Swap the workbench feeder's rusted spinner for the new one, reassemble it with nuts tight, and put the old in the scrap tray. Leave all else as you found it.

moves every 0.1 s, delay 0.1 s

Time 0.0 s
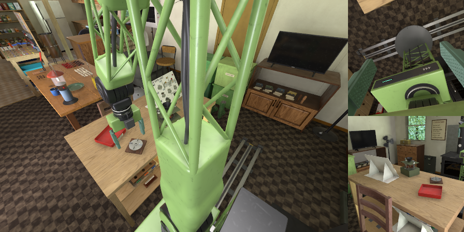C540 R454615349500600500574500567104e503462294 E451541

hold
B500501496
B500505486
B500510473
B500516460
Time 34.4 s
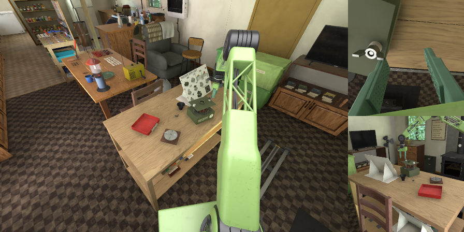C543 R586677508500600500550501586055e569548415 E492543

R480500508501508500500
R480500498500508500500
R483500487500508500500
R489500480500508500500
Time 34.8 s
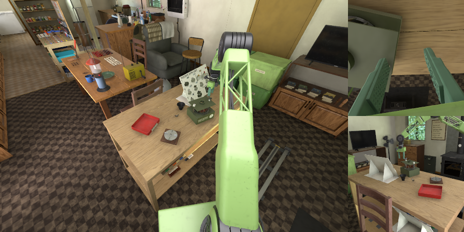C543 R578677510500600500560500580054e564547415 E492543

R499499477500508500500
R510499478500508500500
R519500481500508500500
R523499485499507500500
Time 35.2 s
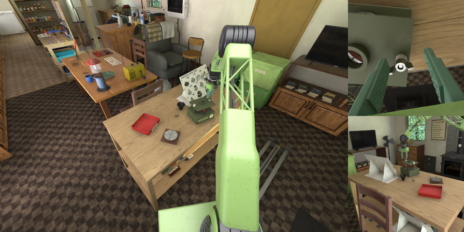C543 R579677501500600501569499572055e566540411 E492543

R524499492499507500500
R522500505500508500500
R516501514500508500500
R506501519500508500500
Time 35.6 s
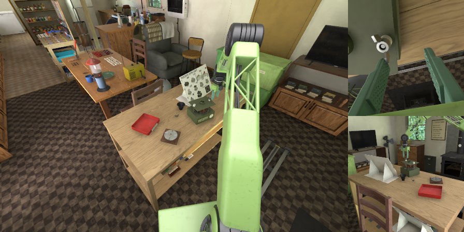C543 R588676500500600500578500563055e572542411 E492543

R497500521500508500500
R490500521500508500500
R485500517500508500500
R480500506501507500500
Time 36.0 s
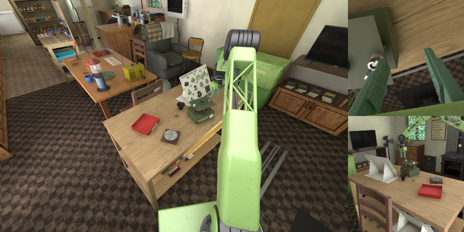C543 R586677508500600500585500553054e569548415 E492543

R479499494501507500500
R483499485500508500500
R490499479500508500500
R500499475500508500500
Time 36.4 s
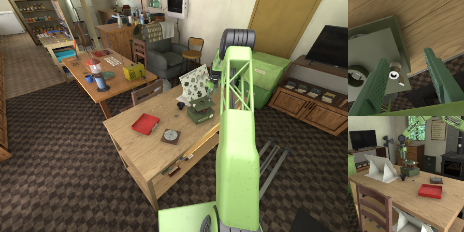C543 R579677505500600500590500543054e565543412 E492543

R509499474499508500500
R515500478499508501500
R519500485500508501500
R523500496500507500500
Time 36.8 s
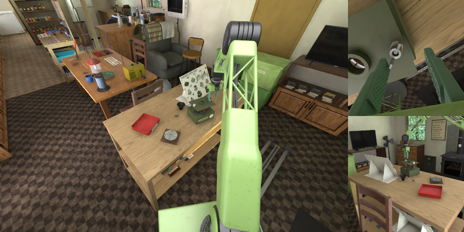C543 R583676495500600500595500531055e569537408 E492543

R521500506499507500500
R513500516499508500500
R505500522500508499500
R498500523500508499500
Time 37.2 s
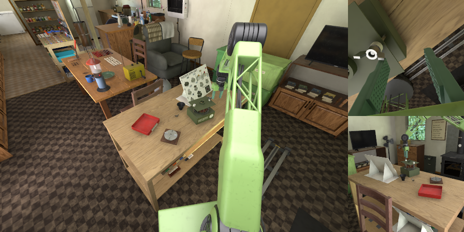C543 R590676499499600500598501520055e572542411 E492543

R492500520500508500500
R484500513501508500500
R479500503501508500500
R478499492500508500500
